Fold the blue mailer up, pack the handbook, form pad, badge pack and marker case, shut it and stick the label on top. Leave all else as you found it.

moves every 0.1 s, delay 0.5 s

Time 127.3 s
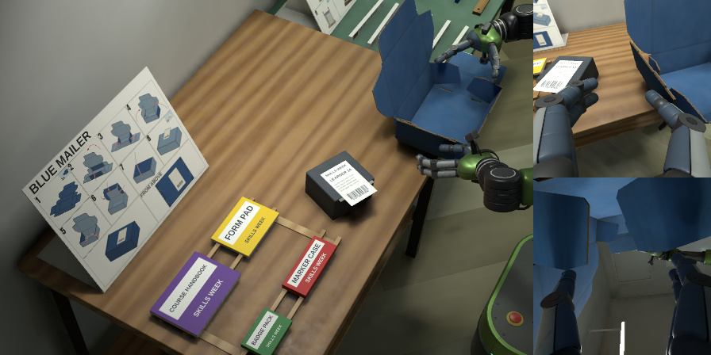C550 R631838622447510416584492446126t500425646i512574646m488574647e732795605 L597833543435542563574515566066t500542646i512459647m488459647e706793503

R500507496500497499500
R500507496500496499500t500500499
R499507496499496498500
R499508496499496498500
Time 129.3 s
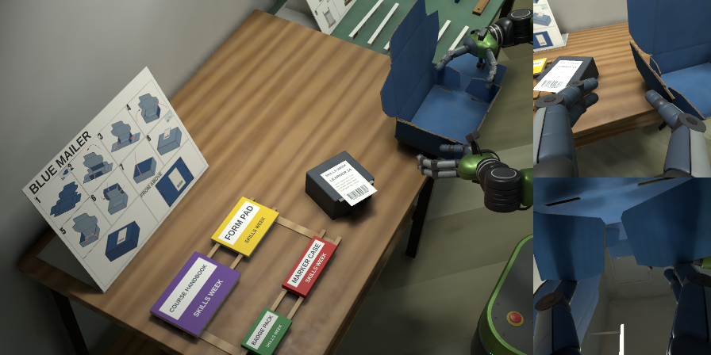C550 R630843622449511415585492448109t500436646i512563647m488563647e728794608 L598833543435542563574515566066t500542646i512459647m488459647e706793503

R502507498t500512500i500488500m500487500
Rt500512500i500488500m500488500
Rt500512500i500488500m500488500
Rt500512500i500488500m500488500
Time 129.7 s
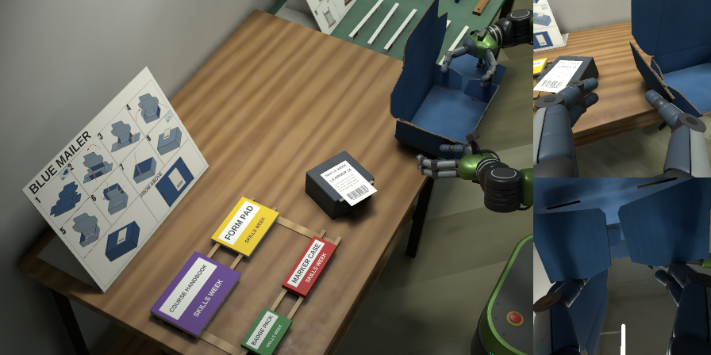C550 R630843622449511415585491448087t500448646i512552646m488553646e728794608 L598833543435542563574515566066t500542646i512459647m488459647e706793503

Rt500505500i500488500m500489500
R501505498t500506500m500495500
R501505498500500501500i500495500m500496500
Ri500494500
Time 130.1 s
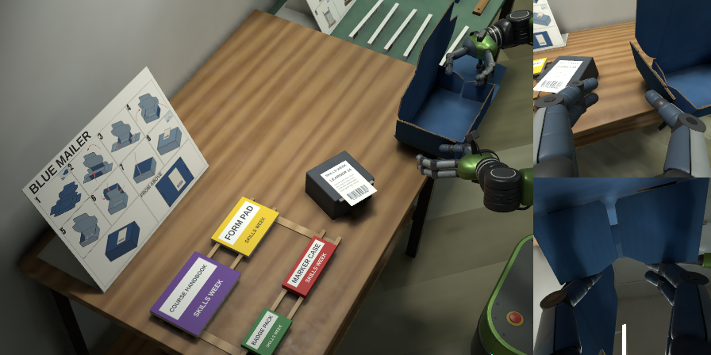C550 R630844622449511415585490448058t500463646i512538646m488538646e728794608 L597833543435542563574515566066t500542646i512459647m488459647e706793503

Rm500498500
R501506498500500500500
hold
hold
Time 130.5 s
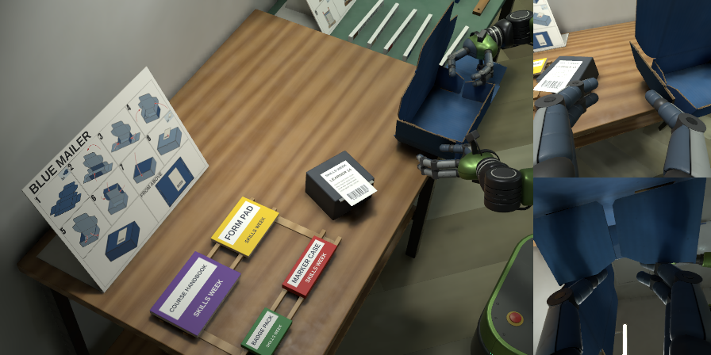C550 R630844622449511415585489448041t500471646i512533647m488528646e728794608 L598833543435542563574515566066t500542646i512459647m488459647e706793503

hold
R501506498t500503499i500497499m500499500
Rt500512496i500490498m500492498
R501507498500500500500t500518493i500484496m500487496
Rt500514495i500486497m500489497
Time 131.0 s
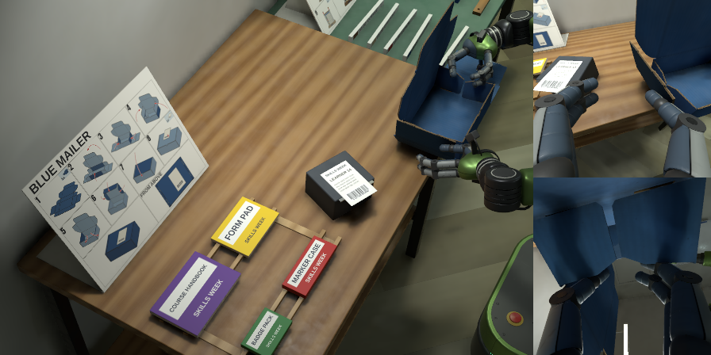C550 R630844622449510415585488448039t500473646i512533647m488526646e728794608 L598833543435542563574515566066t500542646i512459647m488459647e706793503

Rt500504499i500488498m500496499
R501507499t500494503i500492500m500503502
R501507499501500501500t500491503i500494500m500506502
R501508499500500501500t500491503i500495500m500506502
R501508499500500500500t500492502i500495500m500505501
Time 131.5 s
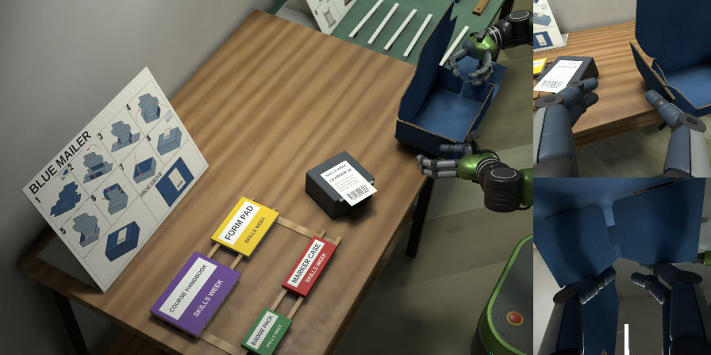C550 R630844622449510414585487448020t500486641i512530646m488517644e728794608 L598833543435542563574515566066t500542646i512459647m488459647e706793503

Rt500492502i500496500m500504501
R501509499
Rt500493502i500497500m500502501
Rt500492502m500502500
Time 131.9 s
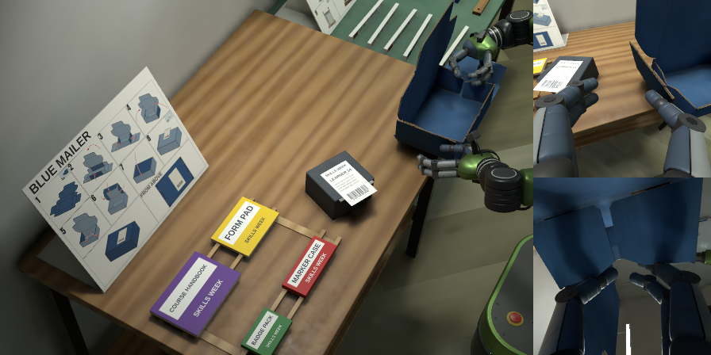C550 R630844621449511415584486448023t500484642i512529646m488519645e728794608 L598833542435542563574515566066t500542646i512459647m488459647e706793503

hold
Rm500501500
Ri500497500
hold
Rt500493502
hold
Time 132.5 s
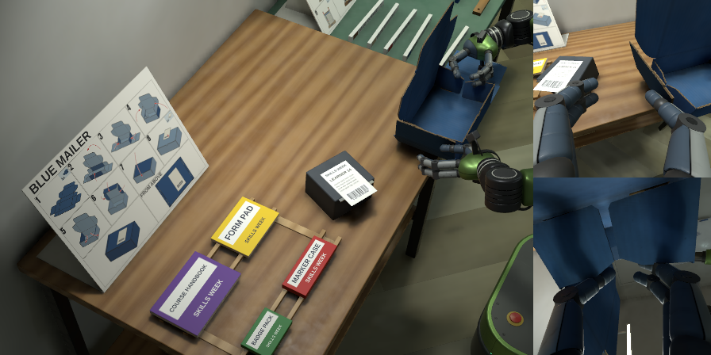C550 R631844621449511415584486448028t500482643i512530647m488524646e728794608 L598833542435542563574515566066t500542646i512459647m488459647e706793503

hold
L499498507500501498500
L500496513501502496500
L501494519501503494500
L503493523501503494500
L505494525501503494500
L506495527501503493500
L506497527501504493500
L506498528502504492500
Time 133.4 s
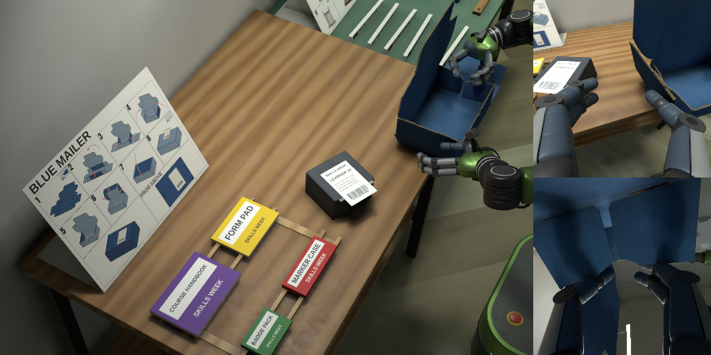C550 R631844621449511415584486448029t500481644i512530647m488524646e728794608 L598832544436543564575513565066t500542646i512459647m488459647e705793503

L505501527502504490500
L505504527502504489500
L504506526501504487500
L504508525501503486500t500501500
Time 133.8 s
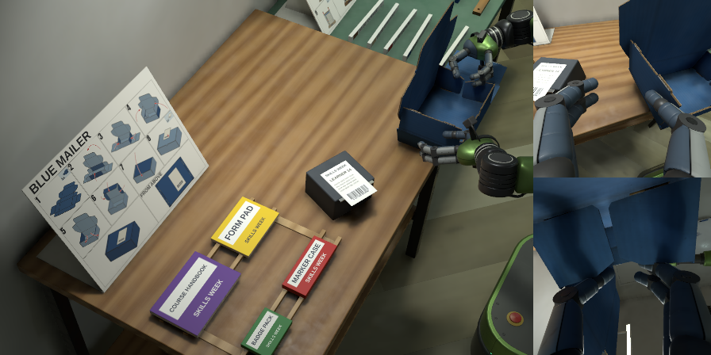C550 R631844621449511415584486448029t500481644i512530647m488524646e728794608 L600830552442547566577508563066t500542646i512459647m488459647e704793500

L503508522501503486500
L503507519501502488500
L501505513500502491500
L501503508500501495500
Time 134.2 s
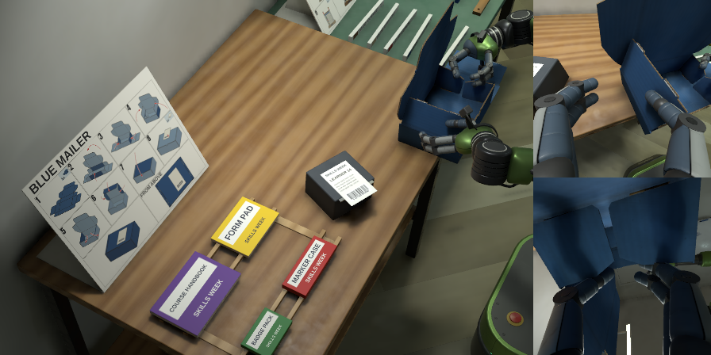C550 R631844621449511415584486448029t500481644i512530647m488524646e728794608 L602831560449551569580499560065t500542646i512459647m488459647e701794499

Lt500502500
hold
hold
L500503505500500497500t500497500i500504500m500504500
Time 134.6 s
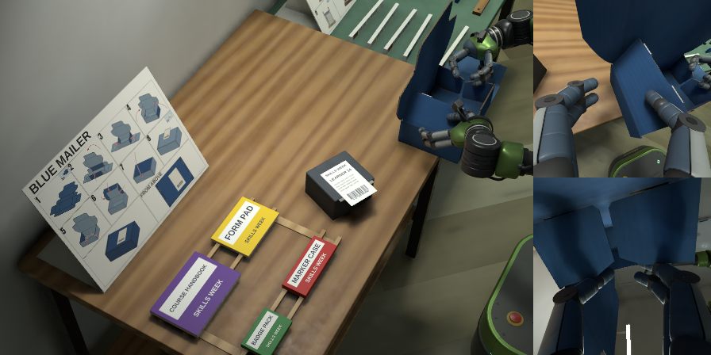C550 R631844621449511415584486448029t500481644i512530647m488524646e728794608 L604833566459557571581487557065t500541646i512459647m488459647e696795498

L500505508500501493500t500496500i500503500m500503500
L501508511500501490500t500488498i500509499m500509499
L501509513500502488500t500479495i500516497m500516497
L501510513500501488500t500502501i500501500m500501500
L500510512501501488500t500510502
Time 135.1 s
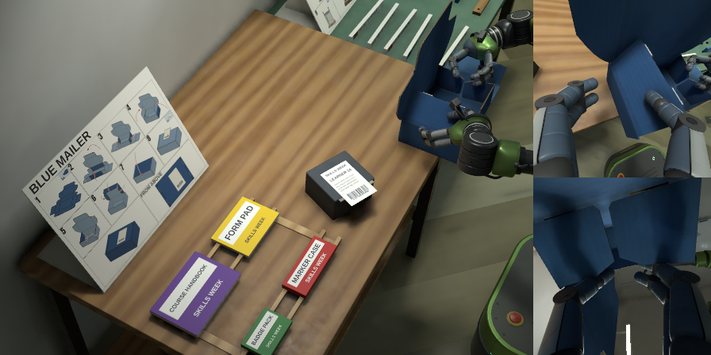C550 R631844621449511415584486448029t500480644i512530647m488524646e728794608 L604833568461558571581484557064t500541646i512459647m488459647e695795498

L500510511501501487500t500517503
L500510510501502487500t500514501
L500510510500502487500t500510501
R501509498 L500511509500502487500t500507501
